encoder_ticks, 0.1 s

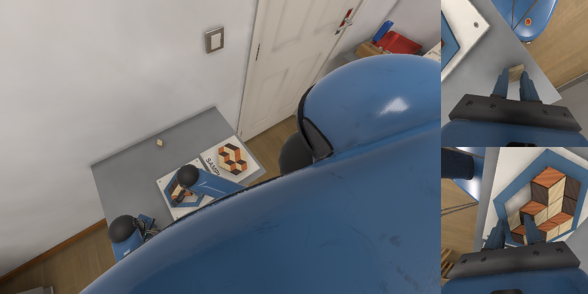R joints -39 -13 121 0 -108 101, 288 -48 44, 0 0 -100, 88 47 0, 40. L joints -9 -28 130 0 -102 46, 261 186 34, 0 0 -100, -60 80 0, 26. Torso joints 702. Base. Camera 83 -36 808, 38 -26 -89, -57 -82 0
1605,1898,3426,2047,821,3196,40,1943,1733,3523,2047,891,2573,26,702,0,0,2048

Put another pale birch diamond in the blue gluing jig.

1623,1923,3426,2048,795,3149,40,1921,1745,3562,2048,839,2516,22,702,0,0,2048
